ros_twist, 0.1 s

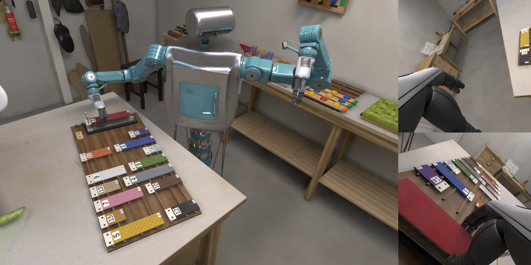R 185 -524 71, 0 1 -100, 75 66 0, 52, tips 15 12 124, 22 79 125, 4 79 125. L 314 411 450, 0 0 -100, -100 0 0, 96, tips 15 12 123, 21 -106 124, 4 -106 125. Base. Camera 1329 229 937, -79 -14 -59, -22 97 5

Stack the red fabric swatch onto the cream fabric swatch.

right_twist: {linear: {x: -0.009, y: 0.002, z: -0.072}, angular: {x: 0.00, y: 0.00, z: 0.00}}
right_gripper: {position: 0.038}
right_thumb: {thumb_x: 0.000, thumb_y: 0.000, thumb_z: 0.000}
right_index: {index_x: 0.000, index_y: 0.000, index_z: 0.000}
right_middle: {middle_x: 0.000, middle_y: 0.000, middle_z: 0.000}
left_twist: {linear: {x: 0.000, y: 0.000, z: 0.000}, angular: {x: 0.00, y: 0.00, z: 0.00}}
left_gripper: {position: 0.096}
left_thumb: {thumb_x: 0.000, thumb_y: 0.000, thumb_z: 0.000}
left_index: {index_x: 0.000, index_y: 0.000, index_z: 0.000}
left_middle: {middle_x: 0.000, middle_y: 0.000, middle_z: 0.000}
cmd_vel: {linear: {x: 0.000, y: 0.000}, angular: {z: 0.00}}
